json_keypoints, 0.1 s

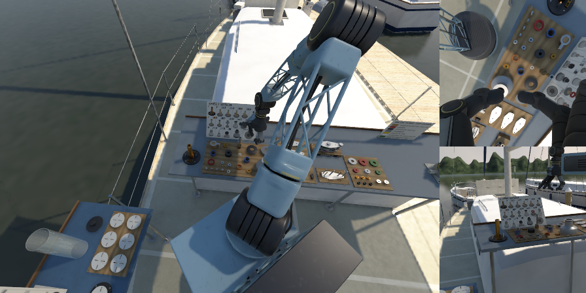R 470 -401 343, 1 6 -100, 97 -24 0, 24, tips 0 -28 158, 30 124 157, 0 19 160, -30 124 157. Base. Camera 2 161 1171, 50 -34 -79, -56 -83 0
{"arm": {"points": [468.1, -408.8, 463.2, 448.6, -396.1, 343.5, 491.2, -406.5, 343.5], "thumb": [0.0, -28.1, 157.7], "index": [30.3, 124.4, 157.3], "middle": [0.0, 19.0, 160.2], "ring": [-30.3, 124.3, 157.4]}, "base": [0.0, 0.0, 0.000]}

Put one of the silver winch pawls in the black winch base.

{"arm": {"points": [518.6, -396.4, 458.0, 498.5, -391.3, 338.2, 536.6, -384.4, 338.4], "thumb": [0.0, -23.6, 157.6], "index": [30.3, 124.7, 157.0], "middle": [0.0, 18.7, 160.2], "ring": [-30.3, 124.7, 157.0]}, "base": [0.1, 0.0, 0.000]}
